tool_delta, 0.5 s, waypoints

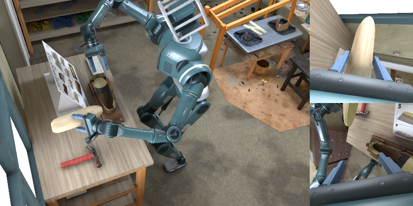R -212 1169 1191, 31 76 -57, -71 59 39, 90. L -300 1256 905, -85 32 41, -20 -93 31, 62. Base. Camera 1476, 5 77 64, 100 -7 0

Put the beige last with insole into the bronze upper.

R581440547523528560500 L437538447442489462490 B500500500
